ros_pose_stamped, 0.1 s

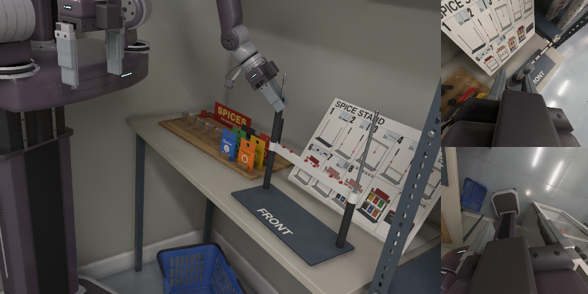R 298 -186 417, 1 1 -100, 0 -100 -1, 94. L 478 332 278, 71 7 -71, 11 -99 0, 36. Base. Camera 795 -683 601, -40 82 -41, 88 47 10
right_pose: {position: {x: 0.2981, y: -0.1860, z: 0.4174}, orientation: {x: -1.000, y: 0.000, z: -0.003, w: 0.003}}
right_gripper: {position: 0.0940}
left_pose: {position: {x: 0.4783, y: 0.3321, z: 0.2777}, orientation: {x: -0.922, y: -0.050, z: -0.383, w: 0.019}}
left_gripper: {position: 0.0356}
base: {forward: 0.0000, left: 0.0000, turn_left: 0.000}

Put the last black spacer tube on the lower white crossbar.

right_pose: {position: {x: 0.2984, y: -0.1858, z: 0.4173}, orientation: {x: -1.000, y: 0.000, z: -0.002, w: 0.003}}
left_pose: {position: {x: 0.4684, y: 0.3307, z: 0.2826}, orientation: {x: -0.922, y: -0.050, z: -0.384, w: 0.019}}
base: {forward: 0.0000, left: -0.0002, turn_left: 0.000}
